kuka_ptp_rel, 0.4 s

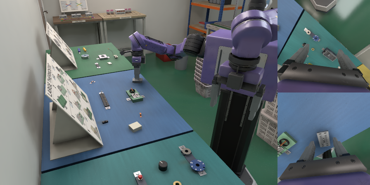R joints 123 143 79 131 -41 -151 -73, 193 -534 900, 0 0 -100, -82 -57 0, 60. L joints 147 8 36 75 6 -98 62, 539 101 1098, 0 0 -100, 0 100 0, 94. Torso joints 684. Camera 1083 216 1426, -67 -56 -49, -63 77 -2

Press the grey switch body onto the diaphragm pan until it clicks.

R: PTP_REL {A1 0.64, A2 0.56, A3 -0.83, A4 0.03, A5 -0.99, A6 0.06, A7 -0.52}
